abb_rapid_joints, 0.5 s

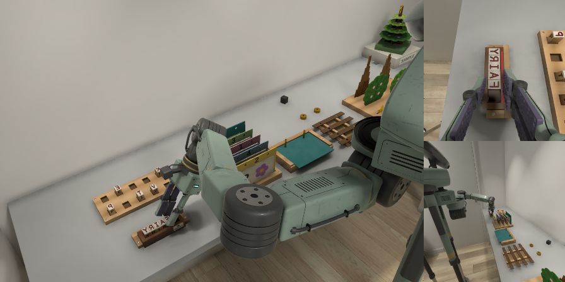R joints -77 106 96 125 112 93 -119, 656 236 53, 20 55 -81, 94 -34 1, 29. Torso joints 619. Base. Camera 115 677 814, 51 -61 -61, -79 -60 -6
MoveAbsJ [-77.1,106.1,95.8,125.1,111.6,92.9,-119.4], vmax, fine, tool0;
g_MoveTo 29.4;
Set_torso [618.6];
Set_base [0.0,0.0,0.0];

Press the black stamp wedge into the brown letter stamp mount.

MoveAbsJ [-77.2,107.5,93.4,125.0,109.7,93.4,-117.6], vmax, fine, tool0;
g_MoveTo 35.7;
Set_base [-0.1,0.3,0.0];
